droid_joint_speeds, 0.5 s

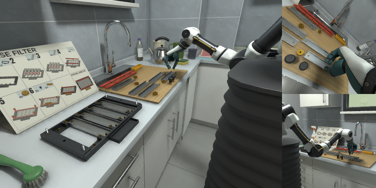R joints 26 19 93 25 -80 -10, 562 -324 84, 0 0 -100, 98 20 0, 13, tips 15 33 124, 24 60 126, 6 61 125, -10 40 66, -21 39 60. Torso joints 356. Base. Camera 75 550 359, 59 -69 -43, -77 -64 -2

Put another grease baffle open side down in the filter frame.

[-0.07, -0.02, -0.19, -0.01, 0.25, -0.08, 0.87, 0.000, 0.000, 0.000, 0.000, 0.000, 0.000, 0.000, 0.000, 0.000, 0.000, 0.000, 0.000, 0.000, 0.000, 0.000, 0.000, 0.000, 0.000, 0.002]
